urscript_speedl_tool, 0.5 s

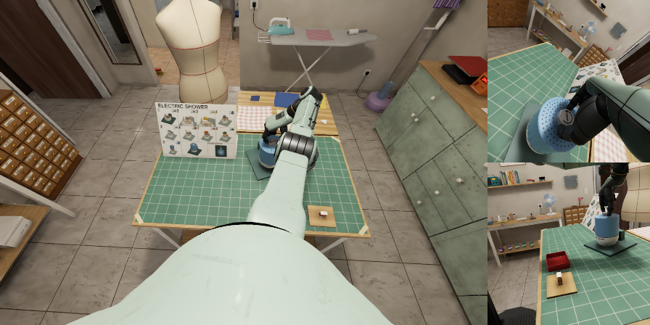R 141 695 625, 0 100 0, -100 0 2, 24, tips 21 27 149, 20 85 150, 8 54 75, -14 52 67. Camera 1750, 0 81 58, 100 0 0

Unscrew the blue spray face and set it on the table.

speedl(in_tool([0.000, 0.000, 0.000, -0.01, -0.01, 0.52]), a=5)
rq_move(187)
set_thumb([-0.001, -0.011, 0.000])
set_index([0.000, 0.010, 0.000])
set_middle([0.000, 0.000, 0.000])
set_ring([0.000, 0.000, 0.000])
